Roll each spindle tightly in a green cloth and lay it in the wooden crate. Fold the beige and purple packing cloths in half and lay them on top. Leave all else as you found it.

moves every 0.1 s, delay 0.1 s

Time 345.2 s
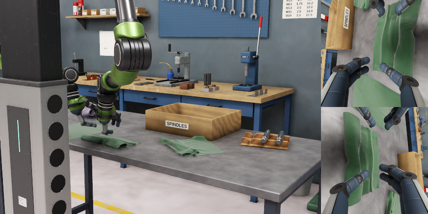C510 R451594668514566574541429557022t500479645i512519646m488519647e479512562 L430592692565570530454568443022t500520645i512481647m488480646e330510649

R502502499502498502500 L506504487501501496500
R502502499502498502500 L506504487501502496500
R502502498502498501500 L506504487500502496500
R502502499503498501500 L506504486500502496500
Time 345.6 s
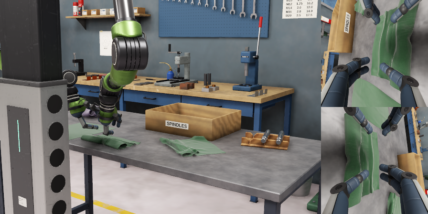C510 R452595668510565575542428556023t500479646i512519646m488519647e477512560 L432594688568567530456570444022t500520645i512481647m488480646e327510655

R502502499503498501500 L505503486500502496500
R502501499502498501500 L504503487500502497500
R502500499502498501500 L503503488500502497500
R502500499 L503502491
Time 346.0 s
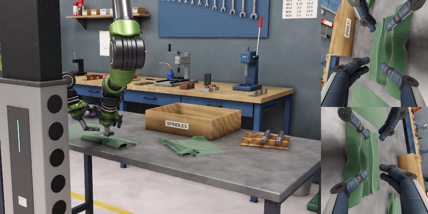C510 R452595667508563577541427555023t500479646i512519646m488519647e475511558 L434595684572564529458572445022t500520645i512481647m488480646e325510661

R501500499501499501500 L502501493500501498500
hold
R500500500
hold
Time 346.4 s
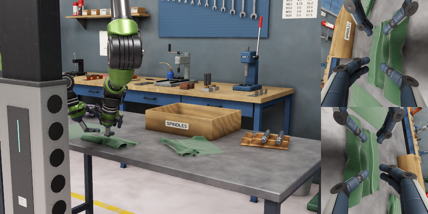C510 R453595667506562578541427555023t500479646i512519646m488519647e473511557 L435595681573562528459573446022t500520645i512481647m488480646e324510665

L500500500
hold
R500501500 L500501500
R501504500 L500504501
R501508501 L501508501
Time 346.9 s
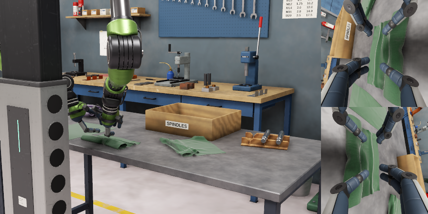C510 R453595667506562578541427555023t500479646i512519646m488519647e473511557 L435596681574562528459573446022t500520645i512481647m488480646e324510665

R501511501 L501511501
R500512501 L500512500
R500511500 L500511500
R500509500 L500509500
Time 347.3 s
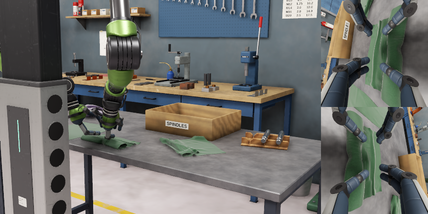C510 R453599667506562578541427554023t500479646i512519646m488519647e472511558 L435599681574562528459573446022t500520645i512481647m488480646e326511665

hold
R500503500 L500503500
R500502499
hold
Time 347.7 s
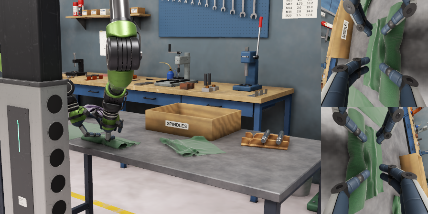C510 R453600668506562578541427554020t500482645i512519646m488519647e472512559 L435601681574562528459573446021t500519645i512481647m488480646e327511665

Rt500497501 Lt500503501
Rt500496501
Lt500504501
Rt500495501
Lt500505501
Rt500494501
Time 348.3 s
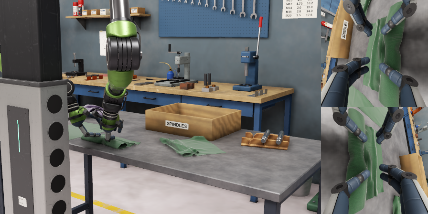C510 R453600667506562578541427554020t500482645i512519646m488519647e472512559 L435601681574562528459573446020t500519645i512481647m488480646e327511665

R501502501 L501501501
R502502502 L502502503t500505502
R505503506t500494502 L504503506
R508503509t500493502 L507503510t500506502
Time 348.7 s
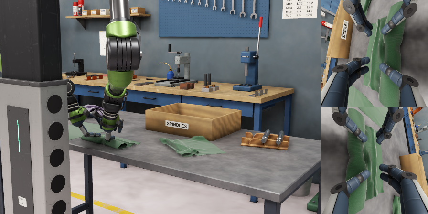C510 R453600668506562578541427554021t500481645i512519646m488519647e472512559 L435601681574562528459573446021t500519645i512481647m488480646e327511665

R510503512 L509503513
R511503513t500492502 L511503514
R512503514 L511503515t500507502
R512503514 L511503515500500500500
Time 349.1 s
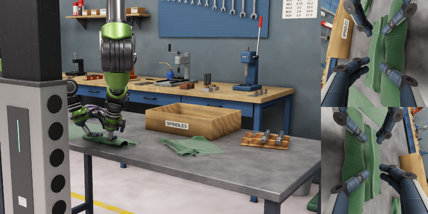C510 R456601671506562578541427554022t500480645i512519646m488519647e467513561 L438601685574562528459573446021t500519645i512481647m488480646e330513660

R512504515 L511504516t500508501
R512504514 L511504515
R511505514 L511504515t500507501
R511504514t500493502 L510504514
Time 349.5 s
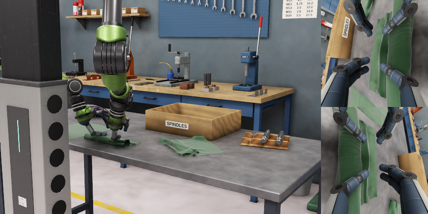C510 R459601675506562578541427555022t500480645i512519646m488519647e462515565 L441601689574562527459573445022t500520646i512481647m488480646e336515657

R511504514 L511504514
R512504514 L510504514
R511504513 L510504513t500504501
R509504510t500496500 L508504511
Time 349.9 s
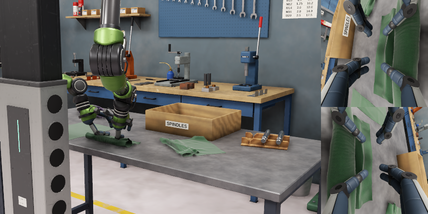C510 R462601680506562578541427555025t500477647i512519646m488519647e459517569 L444602694573563527458572445025t500523646i512481647m488480646e341517656

R506503507t500497500 L506504508t500502500
Rt500499499 Lt500501500
Lt500500499
Rt500500499
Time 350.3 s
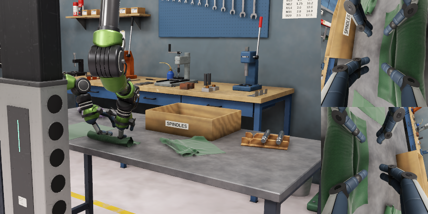C510 R465602683506563578541428555026t500476646i512519646m488519647e458518572 L447602697573563527458572445026t500524646i512481647m488480646e344518656

Rt500501500 Lt500499499
hold
Lt500499500
R500499500 L500500500
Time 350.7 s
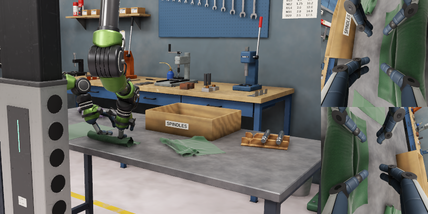C510 R465602683506563578541428555024t500478646i512519646m488519647e458518572 L447602697573563527458572445024t500522645i512481647m488480646e344518656

R499495499t500500499 L499496499
R497491496 L497492496
R494488492t500501500 L495488493
R491489488 L491489488
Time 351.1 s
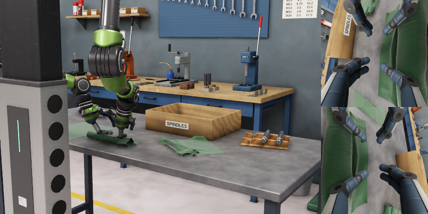C510 R465601683506562578541427555024t500478645i512519646m488519647e458518571 L446601697573563527458572445023t500521645i512481647m488480646e343518656

R489492485 L489492485
R488496483t500501500 L487496483
R488499484 L488499484t500499500
R490503487 L490504487
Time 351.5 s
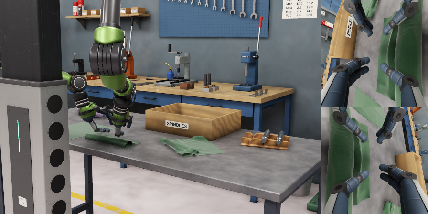C510 R462598679506562578541427555023t500479646i512519646m488519647e460516566 L444598693573562528459573446023t500521645i512481647m488480646e337516656

R493507492 L494507492
R497509496 L496509495
R499509499 L499509499
R502506502 L501506502
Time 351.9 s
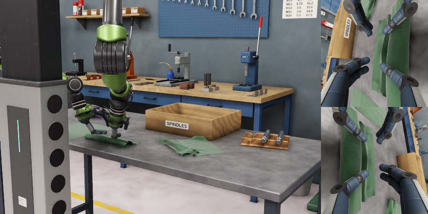C510 R459599675506562578541427555023t500479646i512519646m488519647e463515564 L441600689574562528459573446022t500520645i512481647m488480646e334514657

R504503505 L504503505
R507502509 L507502509t500501500
R509502513t500499500 L510502512
R511502515 L512502515
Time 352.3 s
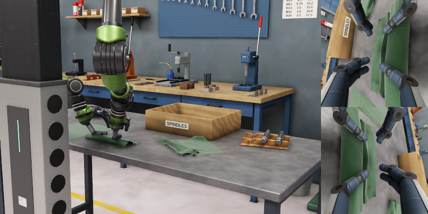C510 R460601676506562578541427555022t500480645i512519646m488519647e462515565 L442601690574562528459573446021t500519645i512481647m488480646e336515657

R512502516t500498500 L513502517t500503501
R513502516 L512502517
R513502516t500497501 L512502517t500503501
R513502516 L512503517t500503501
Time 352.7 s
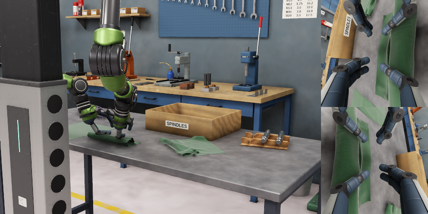C510 R463601681506562578541427555021t500480645i512519646m488519647e459517570 L445601695574562527459573445021t500519645i512481647m488480646e341517656

R513503517 L513503516t500503501
R512502516 L513503516
R512502516 L512502516t500502500
R510501514 L510502514
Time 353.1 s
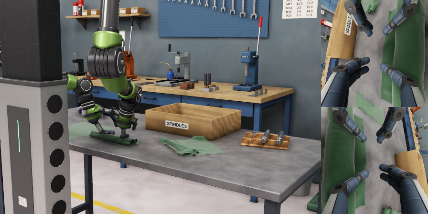C510 R468602687506562578541427555024t500478646i512519646m488519647e457519575 L449602700573562527458573445023t500522646i512481647m488480646e347519656

R508501511 L508502511t500501500
Rt500501500
Lt500499500
Lt500498499
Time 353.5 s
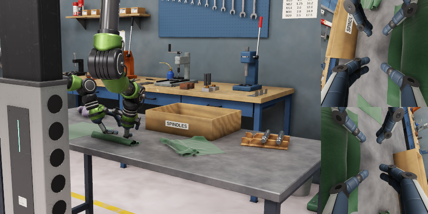C510 R470602691506562578541427555024t500478646i512519646m488519647e457521579 L452603704573562527459573445025t500523646i512481647m488480646e351521657

hold
hold
hold
hold
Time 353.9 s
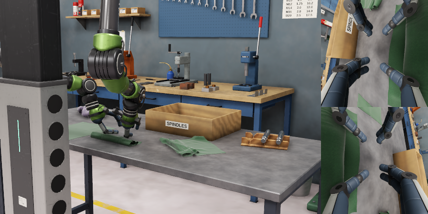C510 R471602691506562578541427555023t500479646i512519646m488519647e457521580 L452602705574562528459573446023t500521645i512481647m488480646e351521657

hold
R500496499 L500496499
R499492498 L499492498
R496487494 L495487494
R491486489 L491486489
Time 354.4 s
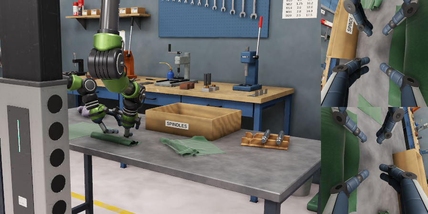C510 R471601691506562578541427555023t500479646i512519646m488519647e457521579 L452602704574562527459573446022t500521645i512481647m488480646e351520657

R486490481 L485490481
R481494475 L482494476
R479498472 L479498472
R478500472 L478500472
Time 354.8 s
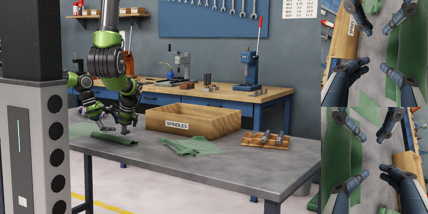C510 R467598686506562578541427555023t500479646i512519646m488519647e457519573 L449598700573562528459573446022t500521645i512481647m488480646e345518656

R482504477 L482504477
R488506484 L487507484
R494508492 L494508491
R498509496 L498508497
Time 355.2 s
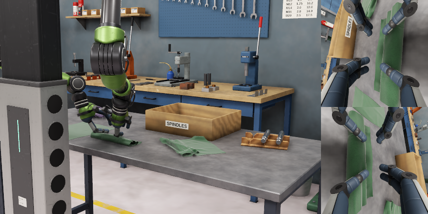C510 R461599678506562578541427554023t500479646i512519646m488519647e461516566 L442599692574562528459573446022t500521645i512481647m488480646e337515656

R501507501 L501507501
R503505505 L504505505t500501501
R507503509t500498500 L507503509
R509502512 L510502513t500504502
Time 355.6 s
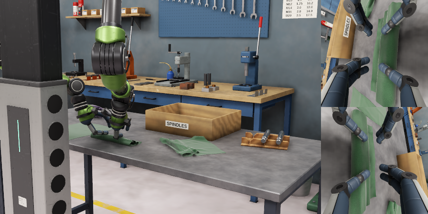C510 R461601678506562578541427554020t500482645i512519646m488519647e461516566 L442601691574562528459573446019t500517644i512481647m488480646e337515656

R512502515t500496501 L511503515t500505502
R513503517t500495501 L512503517t500506502
R513503517t500495501 L512503517
R513503517 L513504517t500507502
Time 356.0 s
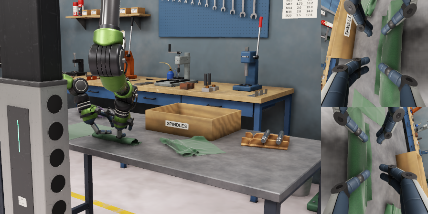C510 R464601682506562578541427555020t500482645i512519646m488519647e458517570 L446601695574562527459573446019t500517645i512481647m488480646e342517656

R513504517t500494502 L513505517
R513503516t500494502 L512505517t500508502
R512504516t500493502 L512505517
R512503516 L511505517t500509502
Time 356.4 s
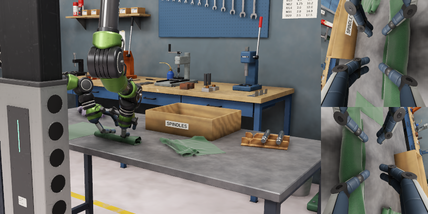C510 R468601687506562578541427555021t500481645i512519646m488519647e457519576 L450601701574562527459573445020t500518645i512481647m488480646e348519656

R510504514 L510505515
R508504511 L507505511t500508501
R505504507 L504505507
hold
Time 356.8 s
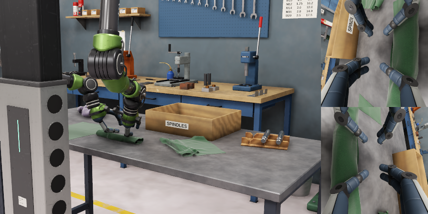C510 R471602692506563578541428555024t500478646i512519646m488519647e457521581 L454601706573563527458572445023t500521646i512481647m488480646e353521658

Rt500497500
hold
Rt500498500 Lt500504500
hold
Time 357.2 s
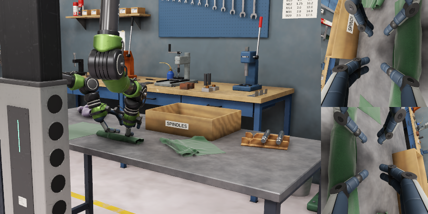C510 R472602692505563577541428556024t500478646i512519646m488519647e457521582 L454601706573563527458572445024t500523646i512481647m488480646e353521658

Rt500499500 Lt500503500
R500501500 L498503500
R500497500 L498499499
R498493498t500499500 L497494498
R496488495 L495489495t500503500
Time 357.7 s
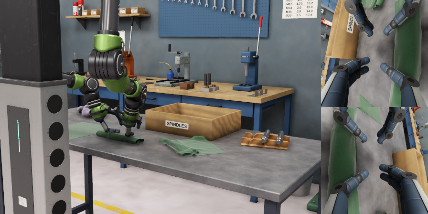C510 R472601692506563577542428556024t500478646i512519646m488519647e457521581 L454601706573563527458572445024t500522646i512481647m488480646e353521658

R493487491t500501500 L492488490t500501500
R489491485 L489491485t500498500
R486496482t500502500 L486496482t500496500
R485499480 L485499480
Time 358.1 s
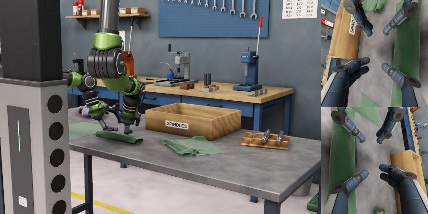C510 R470598690506562578541427555024t500478646i512519646m488519647e456520577 L452598704573562527459573445026t500524646i512481647m488480646e349520657

R487502483 L487502483
R490505487 L490505487
R494508493 L494508492
R497509496 L497509496
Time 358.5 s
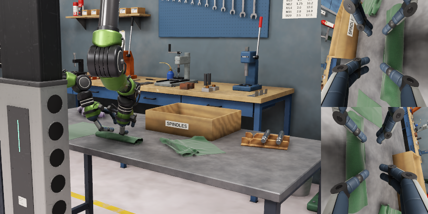C510 R466598684506562578541427555023t500479646i512519646m488519647e457518572 L448598698574562528459573446023t500521646i512481647m488480646e343518655

R500508500 L500508500
R502505503 L502506503
R505504506 L505504507
R509503511t500496501 L508503511t500505501
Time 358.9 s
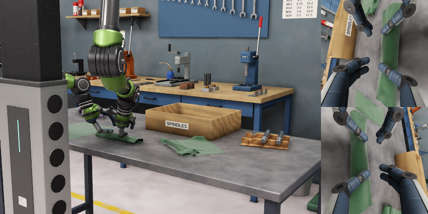C510 R465600684506562578541427554019t500483645i512519646m488519647e458518572 L447601698574562528459573446018t500516644i512481647m488480646e343518656

R511503514t500495501 L511503515t500506501
R513503516t500494501 L512504517t500507502
R513503517t500494501 L513503517t500507502
R513504517 L512504517t500508502
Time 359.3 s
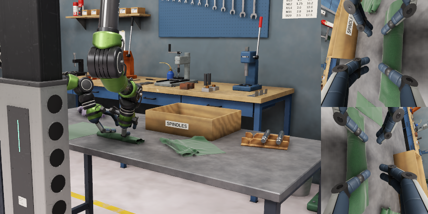C510 R468601688506562578541427554019t500482645i512519646m488519647e457520576 L450601701574562528459573446019t500517644i512481647m488480646e348519656

R513504517t500493501 L512504517t500508502
R513503517 L512504517t500508502
R513503517 L513504517t500509502
R513503517t500493502 L512504517t500509502
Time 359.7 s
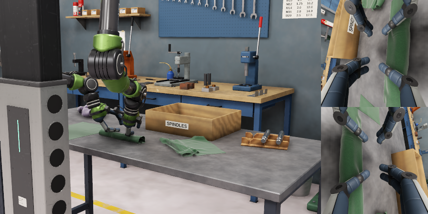C510 R472601693506562578541427555021t500481645i512519646m488519647e457521582 L454601707574562527459573445020t500518645i512481647m488480646e353521658

R512503515 L511504516
R510503513 L509505513t500508502
R506503508 L506504509
R503502505t500497501
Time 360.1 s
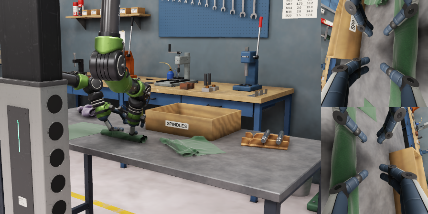C510 R476601698506562578541427555025t500477646i512519646m488519647e457523587 L458601712573562527458573445023t500522646i512481647m488480646e359523661

Rt500499500 Lt500505501
hold
Rt500501499 L499504500t500504500
Lt500503500
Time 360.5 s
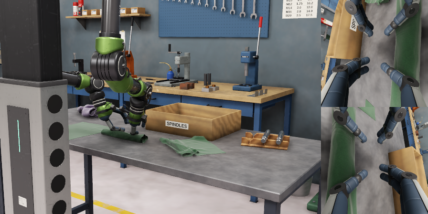C510 R477601699506563578541428555026t500476646i512519646m488519647e458523589 L459601713573563527458572445025t500523646i512481647m488480646e360523661

Rt500501500
Rt500501500
Lt500503500
hold
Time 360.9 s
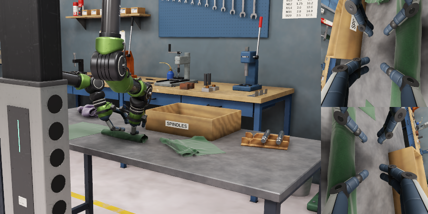C510 R477601699506563578541428555024t500478646i512519646m488519647e458523589 L459601713573563527458572445024t500522646i512481647m488480646e360523662

hold
R499498499 L498500499
R498494499 L497496498
R497490496t500501500 L495491495
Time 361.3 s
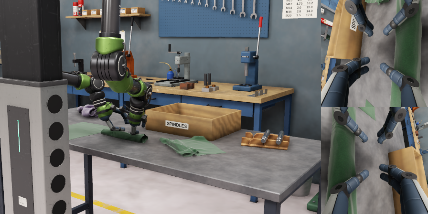C510 R477601699506563578541428555023t500479646i512519646m488519647e458523589 L459601713573563527458572445023t500521645i512481647m488480646e360523662

R495487493t500501500 L494488492
R491490488 L491490488t500499500
R488494484 L488494484t500497500
R486498481 L486498482
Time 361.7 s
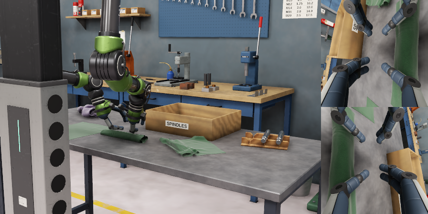C510 R476599698506562578541427555022t500480646i512519646m488519647e457522585 L458599712573562527459573445026t500524646i512481647m488480646e357522660

R486501482 L486501481t500498500
R489503485 L489504485
R492506490 L492507490t500499500
R496508494 L496508495
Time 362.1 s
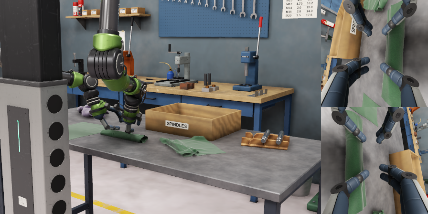C510 R471598692506562578541427555022t500480646i512519646m488519647e456521579 L453598706574562528459573446023t500521646i512481647m488480646e351520657

R498509498 L498509498
R501507501 L501506501
R504504505t500499500 L503505504
R507503509 L507504509t500505501
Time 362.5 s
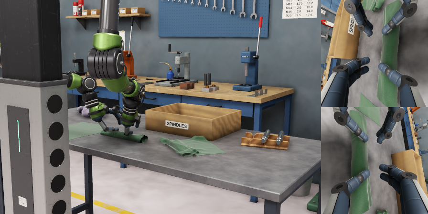C510 R470600691506562578541427554020t500482645i512519646m488519647e457520579 L452600705574562528459573446019t500517645i512481647m488480646e351520657

R510503513t500496501 L510504513t500506501
R512503516t500495501 L512503516t500508502
R513503517t500494501 L512503517t500508502
R513503517t500493502 L512503517t500509502
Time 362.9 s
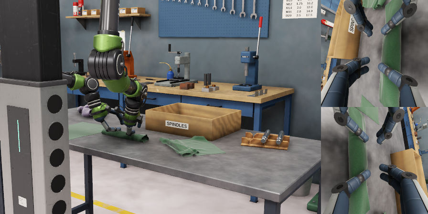C510 R473601694506562578541427554019t500483644i512519646m488519647e457521583 L455601708574562527459573446018t500517644i512481647m488480646e354521659

R512503516t500492502 L512504517t500509502
R512503516 L512504517
R513504516t500492502 L512504517t500509502
R513503517t500492502 L512503517
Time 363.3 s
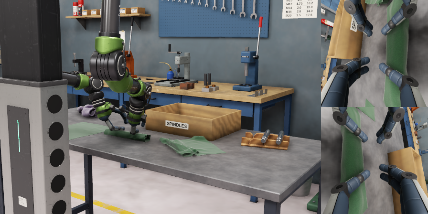C510 R477601700506562578541427555020t500481645i512519646m488519647e458523589 L459601713574562527459573446020t500519645i512481647m488480646e360523661

R513503516 L512504516t500508502
R510503514 L510504514
R508503510 L508504511t500506502
R504503506
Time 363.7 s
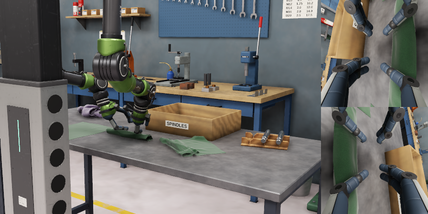C510 R481601705506562578541427555024t500478646i512519646m488519647e459524595 L463601719573562527459573445024t500522646i512481647m488480646e365524665

hold
Rt500497500 Lt500503500
Rt500498500 Lt500502500
Rt500499500
